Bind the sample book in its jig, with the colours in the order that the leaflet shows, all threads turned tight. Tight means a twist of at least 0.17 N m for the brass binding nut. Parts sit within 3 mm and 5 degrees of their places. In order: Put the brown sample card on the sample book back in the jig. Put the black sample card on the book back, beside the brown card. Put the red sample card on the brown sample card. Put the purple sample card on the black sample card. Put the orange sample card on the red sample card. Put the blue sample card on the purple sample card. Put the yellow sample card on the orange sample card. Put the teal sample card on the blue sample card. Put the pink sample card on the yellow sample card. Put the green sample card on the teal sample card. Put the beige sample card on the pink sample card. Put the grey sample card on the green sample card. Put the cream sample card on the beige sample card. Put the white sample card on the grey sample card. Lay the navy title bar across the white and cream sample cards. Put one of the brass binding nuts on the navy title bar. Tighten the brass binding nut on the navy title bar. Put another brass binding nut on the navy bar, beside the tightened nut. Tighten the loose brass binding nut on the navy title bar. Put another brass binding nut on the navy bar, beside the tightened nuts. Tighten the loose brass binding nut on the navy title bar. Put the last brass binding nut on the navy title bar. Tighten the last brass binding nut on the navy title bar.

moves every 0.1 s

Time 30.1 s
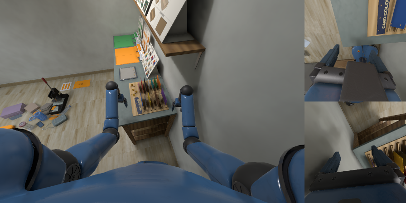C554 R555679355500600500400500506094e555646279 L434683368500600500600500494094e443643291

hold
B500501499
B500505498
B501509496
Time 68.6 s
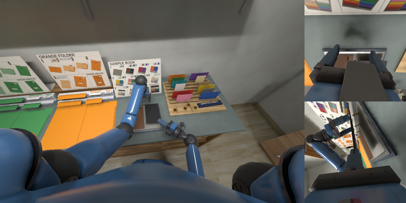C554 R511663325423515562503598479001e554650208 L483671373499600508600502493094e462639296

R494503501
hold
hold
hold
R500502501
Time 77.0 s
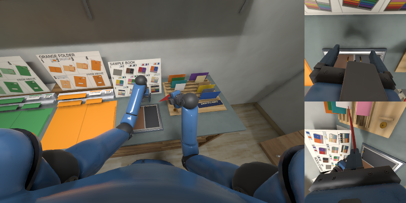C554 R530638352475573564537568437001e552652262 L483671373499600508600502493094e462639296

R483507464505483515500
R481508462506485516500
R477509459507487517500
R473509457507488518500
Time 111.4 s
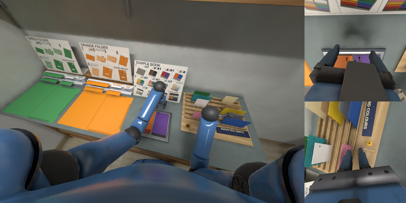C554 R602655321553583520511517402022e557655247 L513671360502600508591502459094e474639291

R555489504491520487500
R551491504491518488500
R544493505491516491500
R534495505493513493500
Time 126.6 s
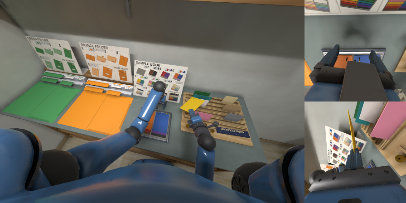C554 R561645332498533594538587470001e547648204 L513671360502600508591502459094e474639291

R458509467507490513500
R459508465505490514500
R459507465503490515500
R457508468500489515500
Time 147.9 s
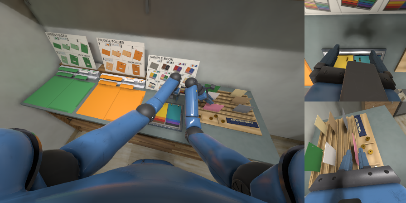C554 R609650355578559480475500403022e558639291 L540671380501600508591502458094e493611310

R500517500
R500520500
R500518500
R500511499500499500500
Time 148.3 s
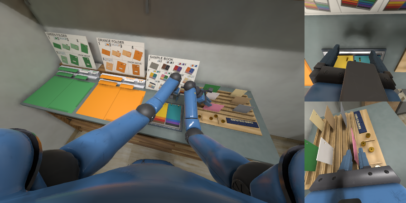C554 R609658355578559480475500403022e558640289 L540671380501600508591502458094e493611310

hold
hold
R499499500500500500478
hold
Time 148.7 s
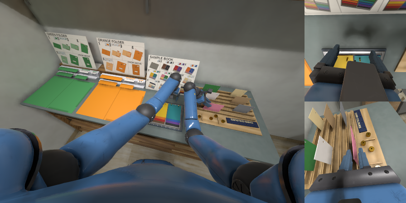C554 R609659355578559480476500403022e558641288 L540671380501600508591502458094e493611310

hold
hold
hold
hold
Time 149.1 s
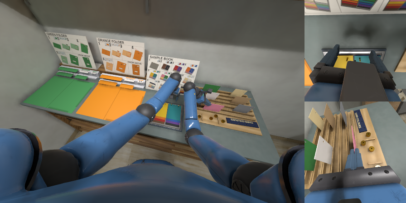C554 R609659355578559480476500403002e558641288 L540671380501600508591502458094e493611310

hold
hold
R500487500
R499475500501500500500
R492475501508496503500
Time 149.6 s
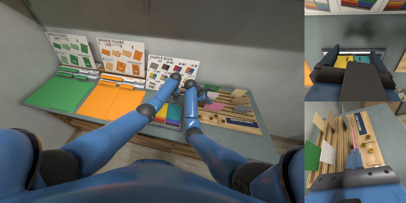C554 R609654355578559481476501403001e558640289 L540671379501600508591502458094e493611310

R485481502515492506500
R481483503518491507500
R478483503519491508500
R474485502518491508500
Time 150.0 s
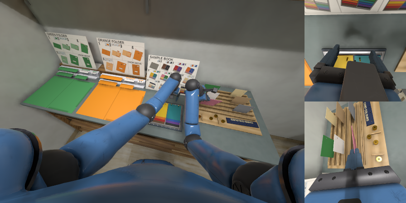C554 R599645357571570512489527405001e556644282 L540671380501600508591502458094e493611310

R471488500517491508500
R468491497518490509500
R465494493517490510500
R463498487516490510500
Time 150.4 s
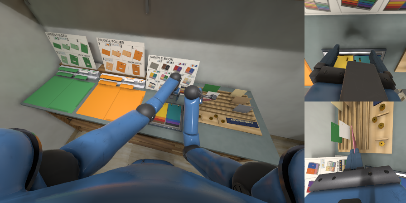C554 R584641354557572540497551414001e554649271 L540671380501600507591502458094e493611310

R461501482516490511500
R461505478515489512500
R461509476514489512500
R461511476513488513500
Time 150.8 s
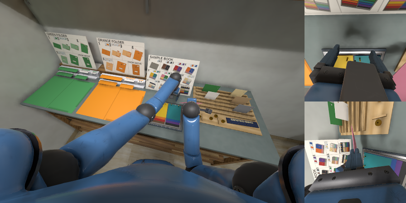C554 R569643346538569562499567426001e554655249 L540671380501600507591502458094e493611310

R462512478513486513500
R462512484512485512500
R462511489511485511500
R464511495511485511500
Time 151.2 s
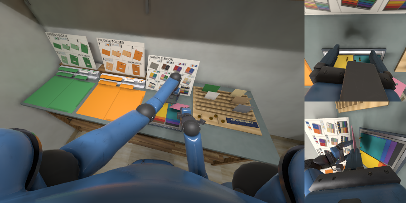C554 R549649338507558581501581441001e558654225 L540671380501600508591502458094e493611310

R464511500512484511500
R466511505513484511500
R468512510513485511500
R469515515513486511500
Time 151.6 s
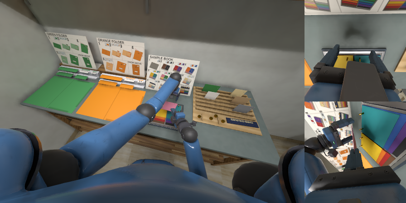C554 R534653341478541589498591458001e560651213 L540671380501600508591502458094e493611310

R473519518513487511500
R481522516510490508500
R489524513506493504500
R493520509503495502500
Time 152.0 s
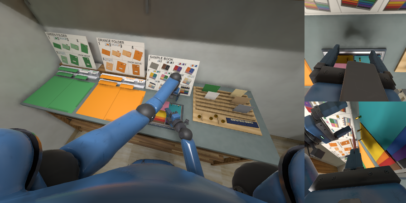C554 R527662347463527589493595469001e558652215 L540671380501600508591502458094e493611310

R495513506501497501500
R498506503
hold
R500501500500500500500
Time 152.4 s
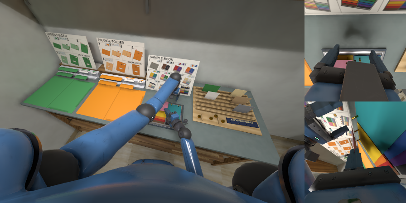C554 R526665349461525588493595470001e558652217 L540671380501600508591502458094e493611310

hold
hold
R500501500
R501504501
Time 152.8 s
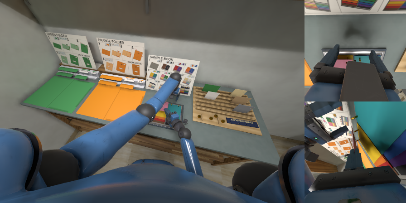C554 R526665349461525588493595470001e558652217 L540671380501600508591502458094e493611310

R501506501
R500507500
R500508500
R500508500
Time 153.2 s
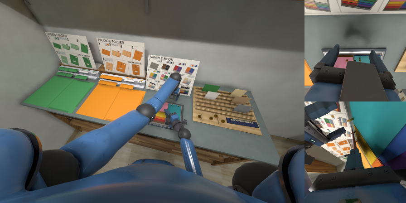C554 R526669349461525588493595470001e557652218 L540671380501600508591502458094e493611310

hold
R500501499
hold
hold
R500500500500499501521
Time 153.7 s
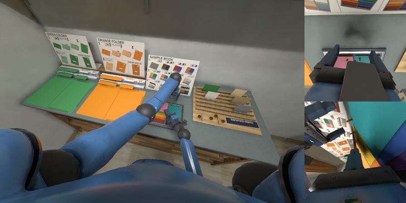C554 R526670349461525588493595470001e557652218 L540671380501600508591502458094e493611310

hold
R500500499500500500500
hold
hold
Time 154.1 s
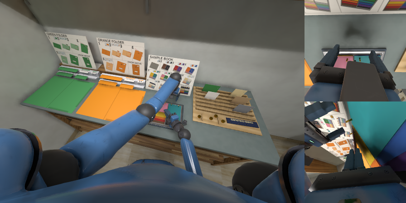C554 R526670349460525588493595470013e557652218 L540671380501600508591502458094e493611310

hold
R499500500500500499500
R499503497497498493500
R499505492495496487500
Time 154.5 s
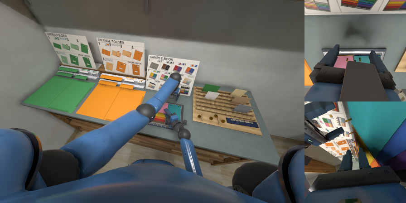C554 R526671349460528587498595468022e557652218 L540671380501600508591502458094e493611310

R500506489494496485500
R502505486494497486500
R505500481496499491500
R507495481497502496500
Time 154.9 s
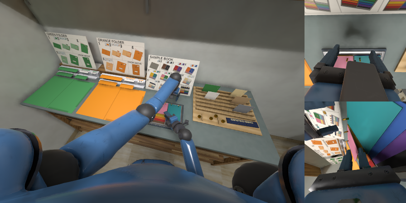C554 R527672342464543583517590461022e558651214 L540671380501600508591502458094e493611310

R515494497495507496500
R522494514493511495500
R519494518493510496500
R513496513495507497500
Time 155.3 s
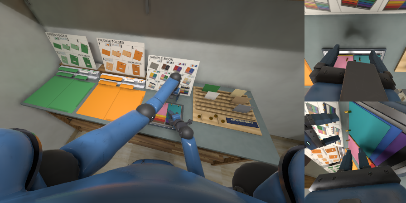C554 R534670345477552582517585451022e558652218 L540671380501600508591502458094e493611310

R507498506498504498500
hold
hold
hold
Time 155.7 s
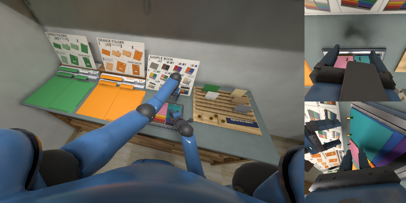C554 R536669346481554582516584449022e558653220 L540671380501600508591502458094e493611310

R499500500
R498500500 L499500500
R498500499 L497500499 B501498500
R496500498 L496500498 B502496500
